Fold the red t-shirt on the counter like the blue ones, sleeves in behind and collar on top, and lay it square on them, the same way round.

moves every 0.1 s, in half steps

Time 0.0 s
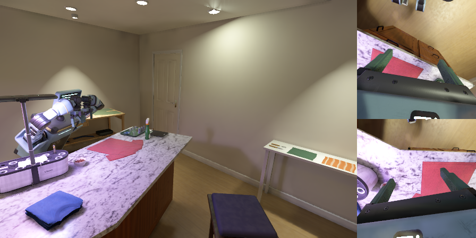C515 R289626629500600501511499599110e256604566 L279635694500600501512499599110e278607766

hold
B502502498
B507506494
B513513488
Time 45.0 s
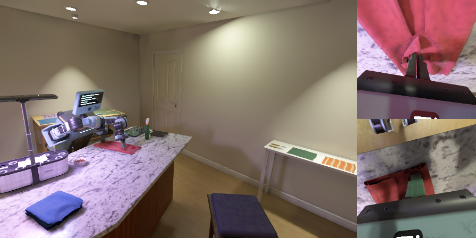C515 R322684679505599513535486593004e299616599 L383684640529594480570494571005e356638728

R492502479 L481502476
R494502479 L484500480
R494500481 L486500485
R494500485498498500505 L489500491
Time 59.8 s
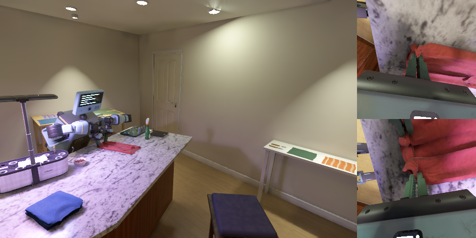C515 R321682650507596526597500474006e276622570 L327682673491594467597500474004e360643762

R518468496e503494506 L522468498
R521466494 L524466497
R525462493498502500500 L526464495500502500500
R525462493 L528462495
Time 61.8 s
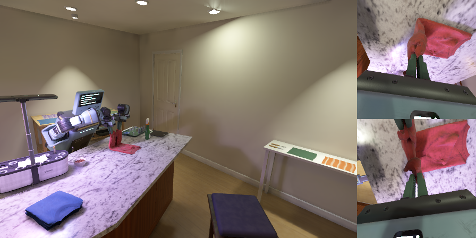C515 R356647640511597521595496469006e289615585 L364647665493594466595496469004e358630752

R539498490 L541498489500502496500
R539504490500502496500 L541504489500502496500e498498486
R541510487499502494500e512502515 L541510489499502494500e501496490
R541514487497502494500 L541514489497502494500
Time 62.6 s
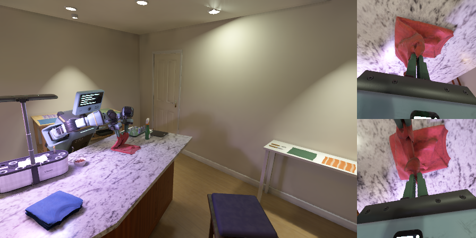C515 R374653635519597518593488466006e296618592 L383653659499593464593489466004e358632746

R537526488499502494500 L537526490499502492500
R535526488497502494500 L535526488499500492500
R533526490497500494500 L533524490499500494500
R531526492497500494500 L531524492499500494500
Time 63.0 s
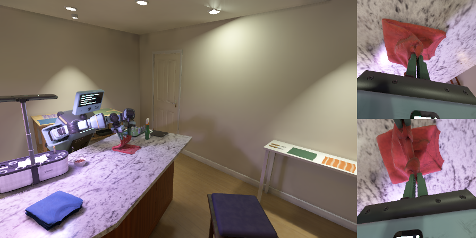C515 R382658632523596517593484466006e299622594 L391658657503593464592484466004e359634743

R529526491497500494500 L529526491499500494500
R527526491499500494500 L527528491499500494500
R525528491499500494500 L527528491497500494500
R525530491497500494500 L525530493497500494500e504512496
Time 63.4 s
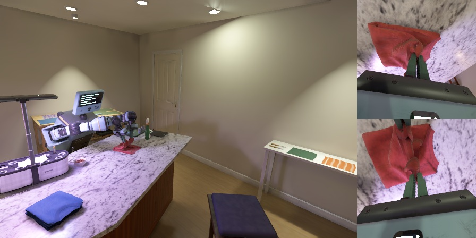C515 R387664630526595516592480466006e302625595 L396664655506593463592480466004e359638741

R525534493497500494500 L525532493499500494500e501508494
R525534491497500494500 L523534493499500494500
R521536492497500494500 L521534492
R521530494 L521530494500500496500
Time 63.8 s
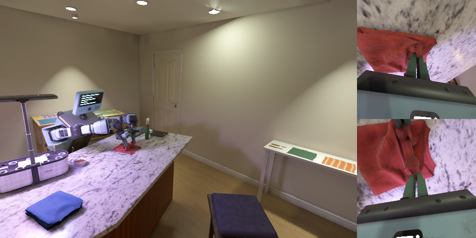C515 R393671629530594514591476466006e304630596 L402671653509592462591477466004e359641739

R517530494500500496500 L517530494499500494500
R515528494500502496500 L516528496499498494500
R511524495498502496500 L514522496
R510518497498500496500 L510518497500500498500
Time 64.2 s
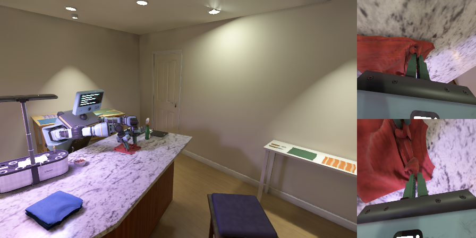C515 R397678627533594513590473466006e305633596 L405678652513592462590473466005e360644738

R504510500 L504510498
R502504500
hold
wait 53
L500502500
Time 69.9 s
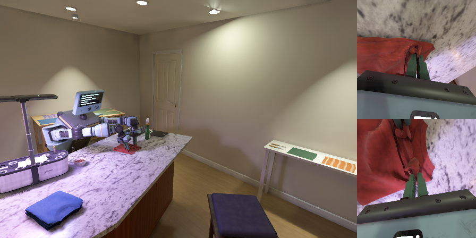C515 R397679627533593513590472466006e305634596 L406679652513592462590473466005e360644738

R496500500500500502500 L496502502
R492502503 L491502505500500502500
R489504505502500502500 L487502506500500504500
R488504503502500504500 L486504504502500504500
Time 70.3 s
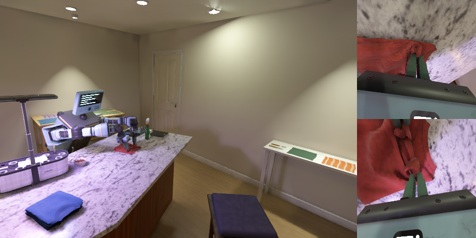C515 R395679628532594514590474466006e305634595 L404679653512592462591474466004e360645740

R490504503 L488504503
R494502503500500502504 L490502503500500502506
R496502500
hold
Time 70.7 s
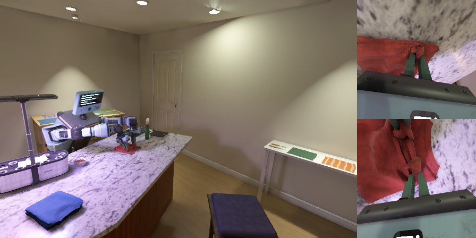C515 R394680628531594514591476466010e304634595 L402679653511592463591476466010e360645741

hold
hold
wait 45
R500500500500500500510 L500500500500500500510
hold
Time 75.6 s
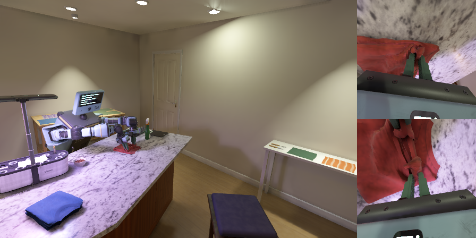C515 R394680628531594514591476466019e304634595 L402679653511592463591476466019e360645741

hold
R500498500
hold
hold
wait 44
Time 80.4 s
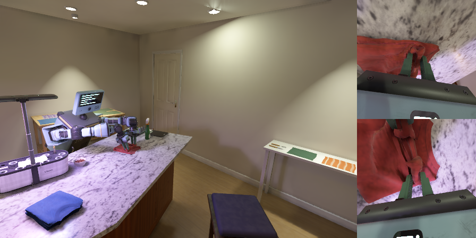C515 R394680628531594514591476466020e304634595 L402679653511592463591476466020e360645741

R500500500500500500510 L500500500500500500510
hold
hold
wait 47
R500498500500500502508 L500498500500500500508
